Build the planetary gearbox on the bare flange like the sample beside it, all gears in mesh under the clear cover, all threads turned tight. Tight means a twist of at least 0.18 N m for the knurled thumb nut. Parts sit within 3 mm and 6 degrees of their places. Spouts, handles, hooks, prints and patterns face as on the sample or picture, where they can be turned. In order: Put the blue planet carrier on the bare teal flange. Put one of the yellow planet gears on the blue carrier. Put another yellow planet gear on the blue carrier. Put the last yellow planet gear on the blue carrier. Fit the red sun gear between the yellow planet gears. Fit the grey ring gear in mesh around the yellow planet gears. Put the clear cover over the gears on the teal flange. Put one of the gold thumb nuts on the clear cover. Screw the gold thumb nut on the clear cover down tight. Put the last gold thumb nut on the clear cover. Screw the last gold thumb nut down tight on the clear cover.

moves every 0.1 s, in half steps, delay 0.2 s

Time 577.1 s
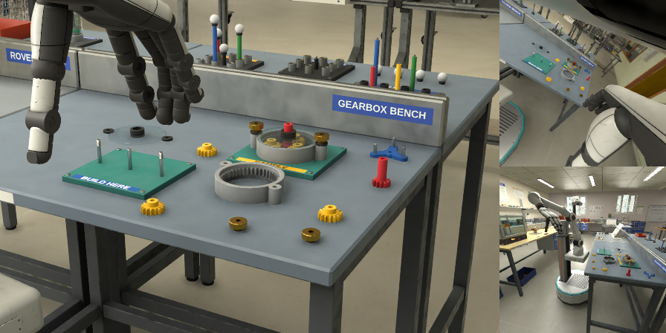C521 R460564437500600501557499582136t521484675i530648677m506649678r482650673l460647646e391536487

B496479500
B493468500
B491459500
B490451499
B489445499
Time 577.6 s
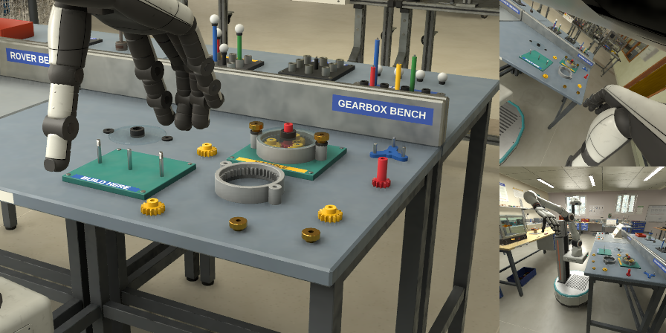C521 R467564429500600500557500582136t521484675i530648677m506649678r482650673l460647646e397536481

B488440500
B487437500
B486435500
B486436500
B487438499
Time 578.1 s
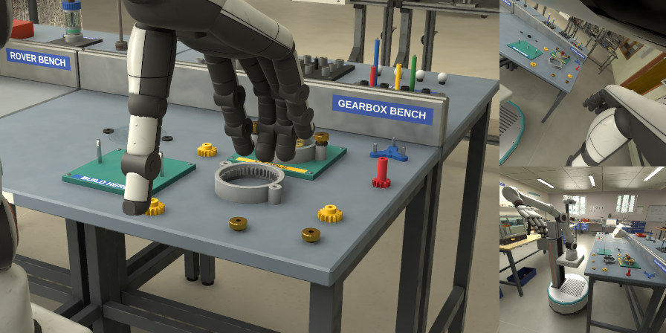C521 R490564405500600501557500582136t521484675i530648677m506649678r482650673l460647646e419536458

B488442499
B490448500
B491456500
B493465500
B494473500
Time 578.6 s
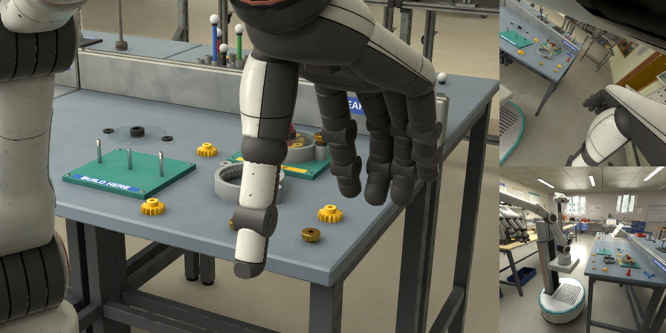C521 R512564382499600501557499582136t521484675i530648677m506649678r482650673l460647646e442536434

B497484500
hold
hold
hold
hold
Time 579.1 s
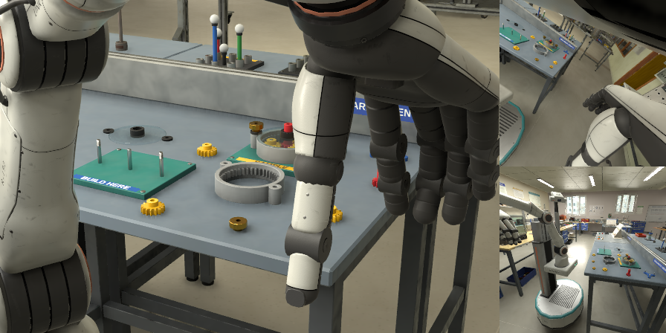C521 R519564374499600501557499582136t521484675i530648677m506649678r482650673l460647646e451536425

hold
R498498504i499500500m500497500
Ri497500500m500473498r500485502l500497502
Ri494500500m501438479r501441491l502469509
Ri493500499m502424446r502416458l509424494
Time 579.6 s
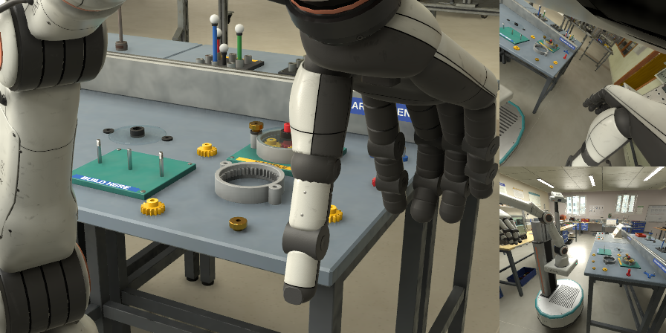C521 R519564375500600501557499582136t521485675i529649677m506647678r482649673l460647646e451536425

Rm503445439r503430425l510414454
Rm502477458r502469435l506446436
Rm501495484l501487452
Rm500499491r501500492l499502479
Ri500501500m500500493r501500497l501502491
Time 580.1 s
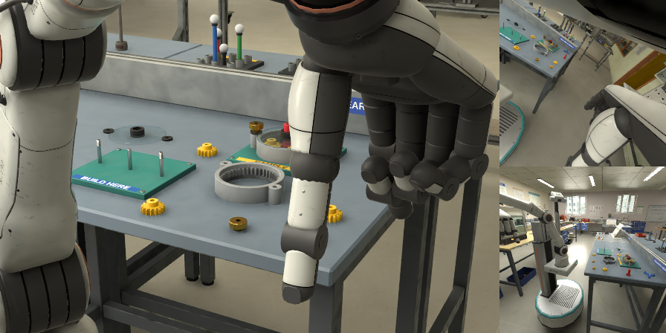C521 R519564375500600501557500582097t521484675i522643678m509562613r485557599l469553598e451536425

R502502514t500506501i500496500
R506504534t500511501i500490500l501500498
R510506555500502500500t500513501i500488500
R512510574t500513500i500489500
R515512586498502499500t500512500i500488500
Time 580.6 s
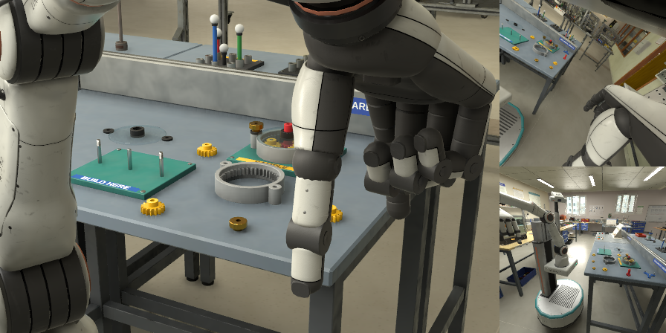C521 R520565379499600501557499582084t522493676i522635678m509562605r486557594l470556585e450535427

R517514598499504497500t499512500i499488500
R518516605t500513500i500489500
R518516605501504498500t500512500i500496500
R519516603t500504500i500495500
R519514603502502496500t500503500
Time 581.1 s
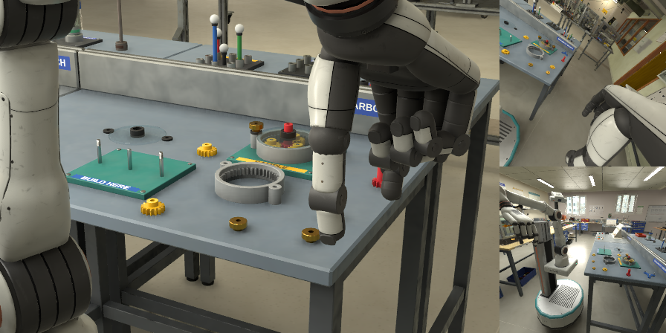C521 R525569404499600500560501580055t521513677i522617678m509562605r486557594l470556585e440530444

R519514603502504496500t500503500i500496500
R519516603t501517498i501484498m500500497r499501497l501500497
R517516602502502496500t500502500i500498500m501500500r499500500l501500500
R519516603503504497500i500504500m500500501
R519516603
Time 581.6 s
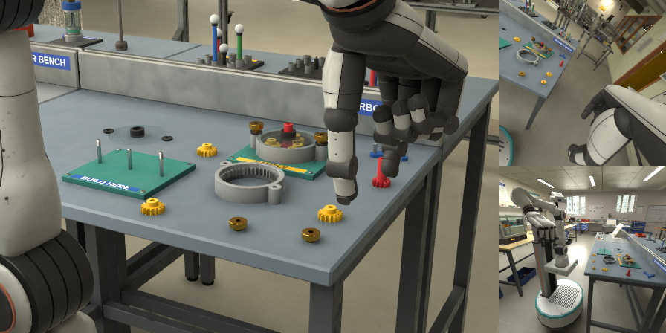C521 R530574432499600500562501578036t522526676i522605677m509562604r486557592l470556583e428530455

R519516601502502496500
R519514603502504496500
R519516603
R519516603503502497500
R520516604503504497500
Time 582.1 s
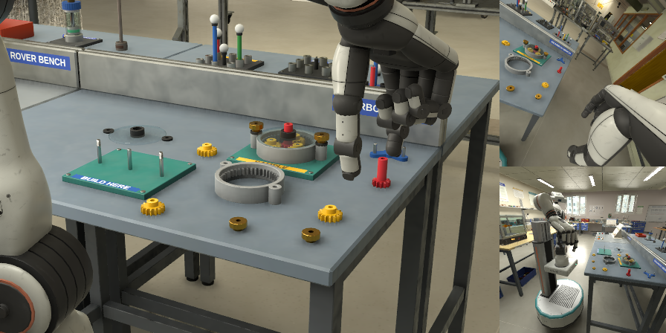C521 R536579461499600500565501576047t521520677i522613678m509562606r485557594l470555585e419531456

R520516604
R519516601503502495500
R519516603503504495500
R519516603503504497500
R519516601
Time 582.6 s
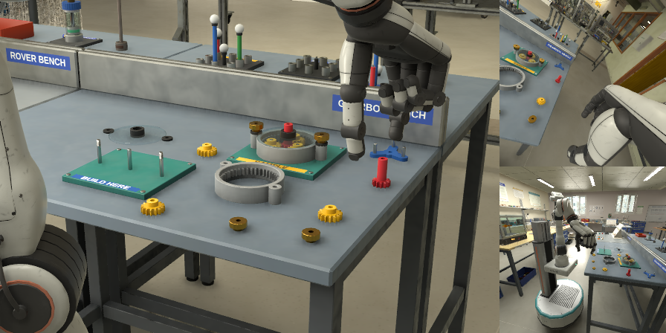C521 R541584489500600500567501574047t521520677i522613678m509562606r485557594l470555585e420530451

R521516602503502497500
R519516601503504497500
R519516601
R520516604503502497500
R520516604502504496500
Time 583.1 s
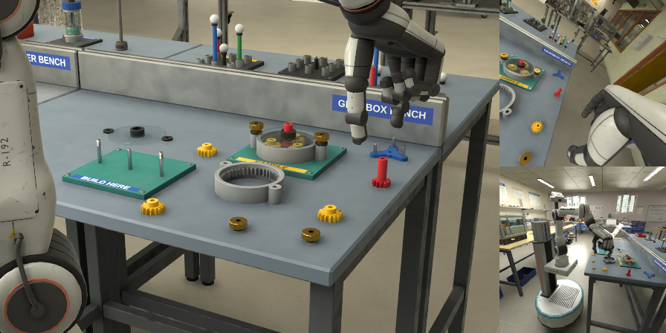C521 R546589517499600500569500572047t521520677i522613678m509562606r485557594l470555585e430530451

R520516604
R521516602503502499500
R521518602503504499500
R521518602
R521516602503502497500
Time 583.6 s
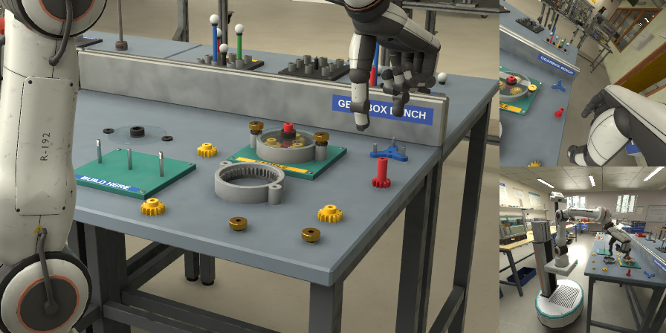C521 R552594546499600500571501570047t521520677i522613678m509562606r485557594l470555585e444531460

R521516602503504497500
R519516601
R519516601501502498500
R521516602503504499500
R520518600503504497500
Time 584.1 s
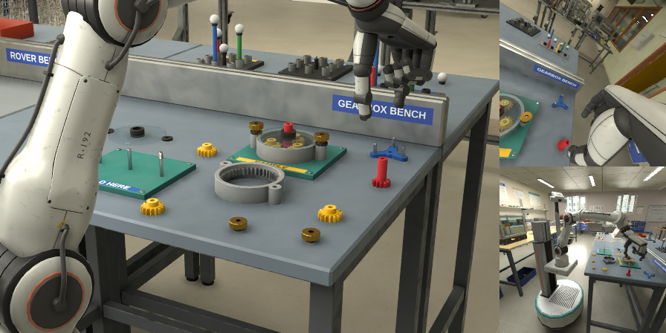C521 R557599574500600500573500568047t521520677i522613678m509562606r485557594l470555585e458537476

R519520597
R520526600502502496500
R520536586501504498500
R515544568
R511544543503502497500
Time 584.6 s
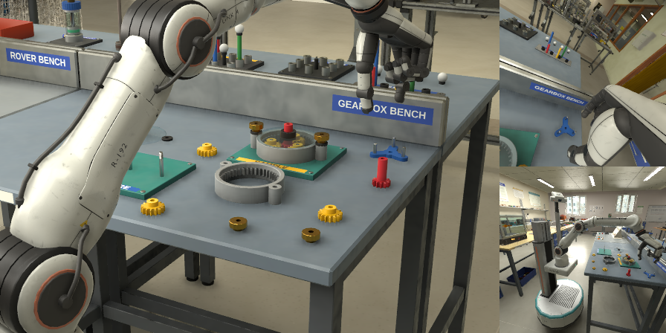C521 R563605602501600500575500566047t521520677i522613678m509562606r485557594l470555585e471552496

R506538520503502497500
R504522506
R502510501
hold
hold
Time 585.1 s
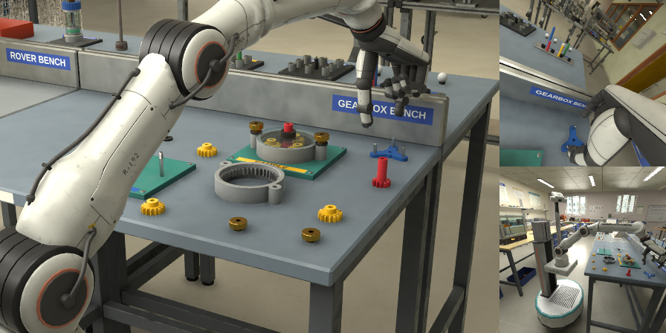C521 R565615611501600501576499564047t521520677i522613678m509562606r485557594l470555585e476561505

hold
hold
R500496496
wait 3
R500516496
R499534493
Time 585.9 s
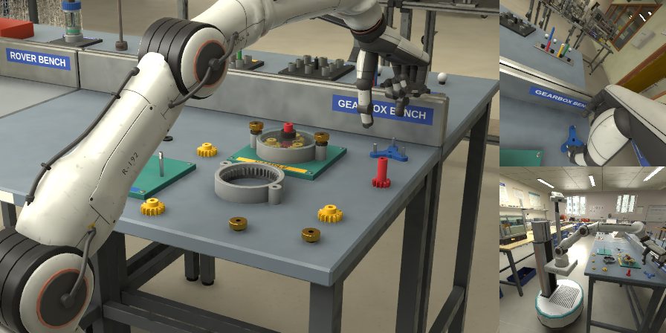C521 R565615610502600501576498564047t521520677i522613678m509562606r485557594l470555585e475561504

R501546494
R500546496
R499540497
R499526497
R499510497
